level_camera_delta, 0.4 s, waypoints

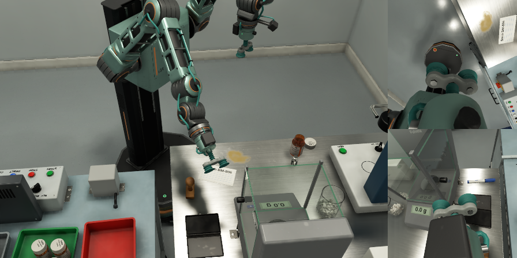R 58 828 672, 39 36 -85, -91 0 -42, 40. L 169 716 1097, 0 100 0, -65 0 -76, 40. Camera 1208, -1 70 71, 100 1 0

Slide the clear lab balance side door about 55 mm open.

R520530460481512494500 L501500500
